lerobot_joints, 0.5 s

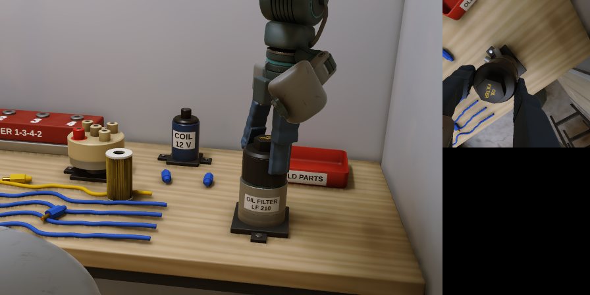R joints 27 46 91 1 43 -151, 568 -268 113, -1 2 -100, -84 -55 0, 71. Torso joints 254. Camera -271 -270 429, 94 10 -33, 12 -99 4
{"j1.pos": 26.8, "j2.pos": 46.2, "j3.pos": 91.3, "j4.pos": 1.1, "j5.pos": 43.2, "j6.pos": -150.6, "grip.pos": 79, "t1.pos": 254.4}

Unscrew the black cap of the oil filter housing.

{"j1.pos": 26.8, "j2.pos": 47.1, "j3.pos": 89.3, "j4.pos": 0.0, "j5.pos": 43.7, "j6.pos": -166.8, "grip.pos": 69, "t1.pos": 254.4}
